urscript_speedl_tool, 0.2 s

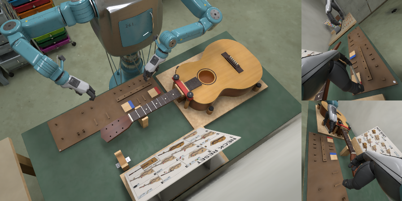R -297 886 470, 0 100 0, 95 0 -33, 41, tips 15 19 125, 24 74 126, 6 74 125. L 6 981 645, 0 100 0, 67 0 75, 48, tips 16 -3 124, 15 -88 125, 6 -45 63. Base. Camera 1089, 0 89 45, 100 0 0

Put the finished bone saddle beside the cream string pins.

speedl(in_tool([0.000, 0.000, 0.000, 0.00, 0.00, 0.00]), a=5) # right
rq_move(147) # right
set_thumb([0.000, 0.000, 0.000]) # right
set_index([0.000, 0.000, 0.000]) # right
set_middle([0.000, 0.000, 0.000]) # right
speedl(in_tool([-0.149, 0.178, -0.069, 0.04, -0.01, -0.67]), a=5) # left
rq_move(168) # left
set_thumb([0.000, 0.000, 0.000]) # left
set_index([0.000, 0.000, 0.000]) # left
set_middle([0.000, 0.000, 0.000]) # left
set_base([0.000, 0.000, 0.00])
